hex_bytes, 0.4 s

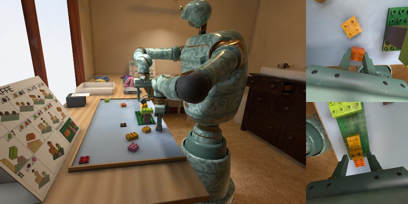R -46 264 905, 0 100 -1, -98 0 -21, 48. L 42 347 721, 0 100 0, 8 0 100, 30. Base. Camera 377, 1 30 96, 100 -3 0

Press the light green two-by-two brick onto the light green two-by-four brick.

5789EA6698027F580D8F383384356C7BD836ADCCFE800800800
